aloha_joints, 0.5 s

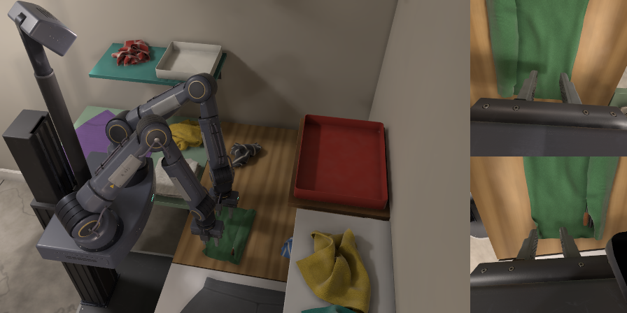R joints -49 69 -38 108 -123 -25 69, 413 -29 809, 5 8 -100, 100 -5 4, 36. L joints -2 58 8 105 -60 31 -32, 440 111 802, 2 0 -100, -100 6 -2, 36. Torso joints 569. Base. Camera 681 -927 2154, -13 70 -70, 99 16 -2
[-0.027, 1.015, 0.142, 1.841, -1.040, 0.550, -0.565, 0.33, -0.855, 1.211, -0.659, 1.882, -2.151, -0.432, 1.205, 0.33, 0.569, 0.000, 0.000, 0.000]

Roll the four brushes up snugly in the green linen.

[-0.055, 0.954, 0.045, 1.995, -1.142, 0.425, -0.453, 0.28, -1.034, 1.328, -0.725, 1.838, -2.178, -0.509, 1.412, 0.27, 0.569, 0.000, 0.000, 0.000]
